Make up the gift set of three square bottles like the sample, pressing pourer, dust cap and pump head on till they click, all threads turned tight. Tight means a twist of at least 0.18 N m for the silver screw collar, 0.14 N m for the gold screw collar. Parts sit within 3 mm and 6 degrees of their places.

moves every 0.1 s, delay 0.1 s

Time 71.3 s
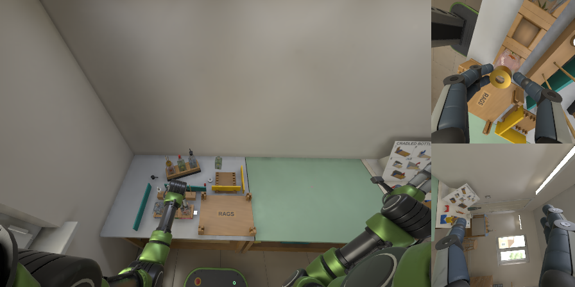C548 R658612317580496559497400498126t500425646i512574647m488574647e563656247 L454732344508598481463521591038t500527645i512474646m488471646e446656254

Lt500502500
hold
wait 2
L499500499500491500500
L499500499500476500500
L499500498500458500500
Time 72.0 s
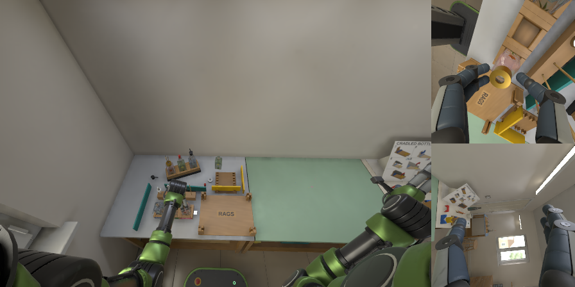C548 R658612317580496559497400498126t500425646i512574647m488574647e563656247 L454732344509598481460521589045t500531645i512469646m488469646e446656254

L498500498500443500500
L498499497500434500500
L497499498500429500500
L498499498500427501500
L498499498500426501500
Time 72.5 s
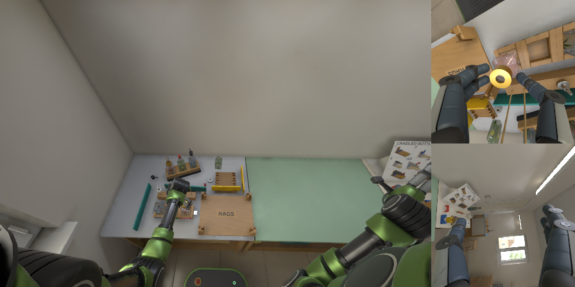C548 R658612317580496559497400498126t500425646i512574647m488574647e563656247 L454732343520598490413522544045t500531645i512469646m488469646e447656257

L499500497500426501500
L499499497500426501500
L500499497500426501500
L500499496499426500500
L501499497499426500500
